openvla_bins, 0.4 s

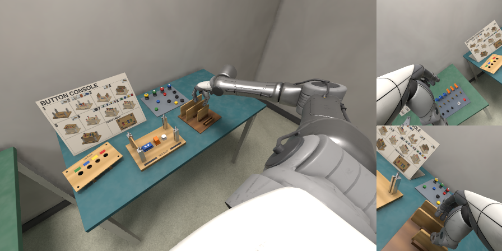R 67 -132 886, -5 65 75, -74 -53 41, 37, tips 14 24 134, 26 77 135, 7 78 136, -11 44 72. L -610 206 -12, 0 68 73, 62 58 -54, 104, tips 9 10 133, 25 -112 135, 7 -113 135, -11 -113 131. Base. Head -38 47. Camera 1513, 0 -68 -73

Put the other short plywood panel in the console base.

143 125 141 128 136 136 89 128 128 128 128 128 128 128 128 128 128 128 128 128 128 128 128 128 128 255 128 128 128 128 128 128 128 128 128 128 128 128 128 128 128 128 128
